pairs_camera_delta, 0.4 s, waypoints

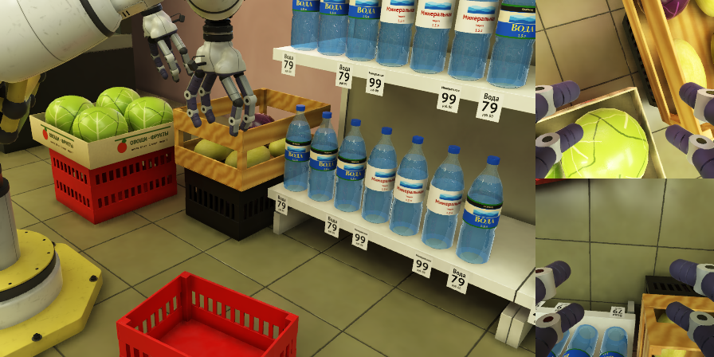R -140 -169 1548, -1 93 37, -79 -24 57, 118, tips 29 -77 235, 29 67 235, -29 67 235, -29 -67 235. L -364 -422 2066, 30 86 42, 47 24 -85, 119, tips 29 78 235, 29 -67 235, -29 -67 235, -29 67 235. Camera 991, 3 -92 -40

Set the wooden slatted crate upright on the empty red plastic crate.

R: position x=-8 y=-15 z=+40 rotation rx=-1.0 ry=-13.3 rz=-7.9 grip=-33 thumb thumb_x=+0 thumb_y=+17 thumb_z=+0 index index_x=+0 index_y=-19 index_z=+0 middle middle_x=+0 middle_y=-19 middle_z=+0 ring ring_x=+0 ring_y=+19 ring_z=+0 | L: position x=+39 y=-22 z=+57 rotation rx=+1.0 ry=+13.2 rz=-7.6 grip=-33 thumb thumb_x=+0 thumb_y=-18 thumb_z=+0 index index_x=+0 index_y=+19 index_z=+0 middle middle_x=+0 middle_y=+19 middle_z=+0 ring ring_x=+0 ring_y=-19 ring_z=+0
